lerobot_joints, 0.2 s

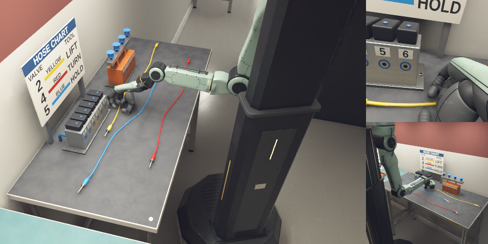R joints -68 3 90 11 -48 23, 221 550 -2, -33 32 -89, 65 76 4, 14, tips 23 33 128, 23 80 130, 8 52 89, -13 49 80. Torso joints 745. Base. Camera -889 510 976, 71 -16 -69, -18 -98 5
{"j1.pos": -68.1, "j2.pos": 3.1, "j3.pos": 90.4, "j4.pos": 11.3, "j5.pos": -48.1, "j6.pos": 23.2, "grip.pos": 12, "thumb_x.pos": 23.0, "thumb_y.pos": 33.1, "thumb_z.pos": 127.8, "index_x.pos": 23.0, "index_y.pos": 80.0, "index_z.pos": 130.4, "middle_x.pos": 7.9, "middle_y.pos": 52.4, "middle_z.pos": 89.5, "ring_x.pos": -13.5, "ring_y.pos": 48.5, "ring_z.pos": 79.7, "t1.pos": 744.7, "forward.pos": 0.0, "left.pos": 0.0, "turn_left.pos": 0.0}

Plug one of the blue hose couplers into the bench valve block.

{"j1.pos": -68.1, "j2.pos": 3.1, "j3.pos": 90.7, "j4.pos": 11.2, "j5.pos": -48.5, "j6.pos": 23.3, "grip.pos": 13, "thumb_x.pos": 22.3, "thumb_y.pos": 32.8, "thumb_z.pos": 128.5, "index_x.pos": 23.3, "index_y.pos": 79.8, "index_z.pos": 130.2, "middle_x.pos": 7.8, "middle_y.pos": 52.5, "middle_z.pos": 89.5, "ring_x.pos": -13.5, "ring_y.pos": 48.6, "ring_z.pos": 79.9, "t1.pos": 744.2, "forward.pos": 0.1, "left.pos": 0.0, "turn_left.pos": 0.0}
